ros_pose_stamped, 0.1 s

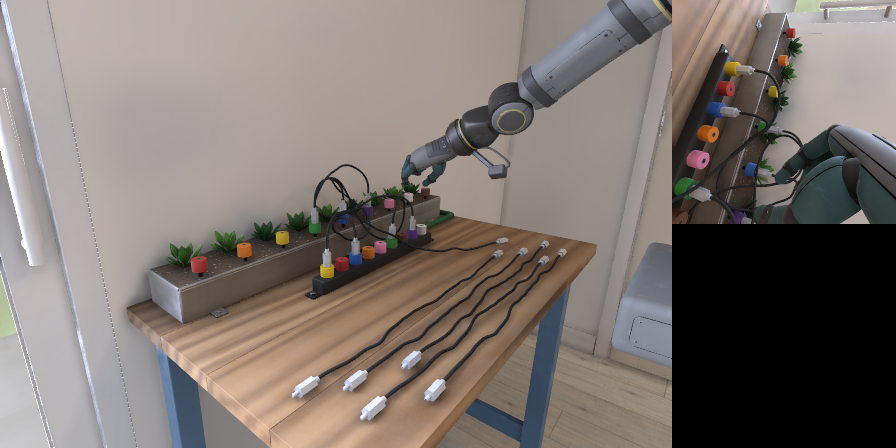R 537 99 196, 53 -47 -71, 68 73 2, 13, tips 13 21 104, 13 58 105, 5 36 63. Base. Camera 128 773 354, 65 -70 -30, -73 -68 -1
pose: {position: {x: 0.5371, y: 0.0990, z: 0.1960}, orientation: {x: 0.344, y: 0.857, z: -0.131, w: 0.359}}
gripper: {position: 0.0134}
thumb: {thumb_x: 0.0127, thumb_y: 0.0210, thumb_z: 0.1043}
index: {index_x: 0.0129, index_y: 0.0579, index_z: 0.1053}
middle: {middle_x: 0.0052, middle_y: 0.0361, middle_z: 0.0626}
base: {forward: 0.0000, left: 0.0000, turn_left: 0.000}

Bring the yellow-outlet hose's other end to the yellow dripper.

pose: {position: {x: 0.5312, y: 0.0470, z: 0.1943}, orientation: {x: 0.438, y: 0.813, z: -0.175, w: 0.342}}
thumb: {thumb_x: 0.0134, thumb_y: 0.0204, thumb_z: 0.1041}
index: {index_x: 0.0128, index_y: 0.0576, index_z: 0.1053}
middle: {middle_x: 0.0051, middle_y: 0.0362, middle_z: 0.0628}
